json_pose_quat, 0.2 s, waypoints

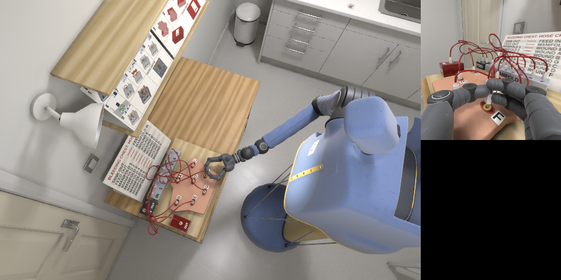R 575 56 910, 70 70 -11, 71 -71 0, 0, tips 0 -13 159, 15 1 157, -15 12 162. Base. Camera 389 439 2438, 14 -35 -93, -93 -37 0
{"arm": {"position": [0.575, 0.056, 0.910], "rotation": [0.254, -0.689, -0.285, -0.616], "gripper": 0.000, "thumb": [0.000, -0.013, 0.159], "index": [0.015, 0.001, 0.157], "middle": [-0.015, 0.012, 0.162]}, "base": [0.000, 0.000, 0.000]}

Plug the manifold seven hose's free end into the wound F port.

{"arm": {"position": [0.577, 0.060, 0.906], "thumb": [0.000, -0.007, 0.155], "middle": [-0.015, 0.001, 0.157]}}
